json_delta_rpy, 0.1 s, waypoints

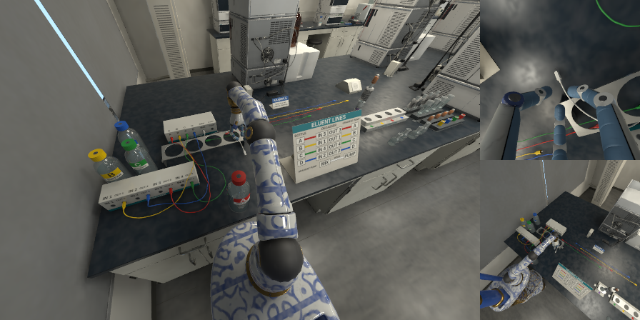R 650 -122 135, -15 -8 -98, 85 50 -17, 30, tips 0 -23 147, 20 11 147, -20 11 147. Base. Camera 13 123 717, 62 -23 -75, -35 -94 0

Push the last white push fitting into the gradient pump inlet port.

{"arm": {"position": {"x": 3.9, "y": -2.7, "z": -4.9}, "rotation": {"roll": -0.3, "pitch": 0.0, "yaw": 0.8}, "index": {"index_x": 0.4, "index_y": 0.8, "index_z": 0.1}, "middle": {"middle_x": 0.0, "middle_y": -0.1, "middle_z": 0.0}}, "base": {"forward": 0.1, "left": -0.3, "turn_left": 0.0}}
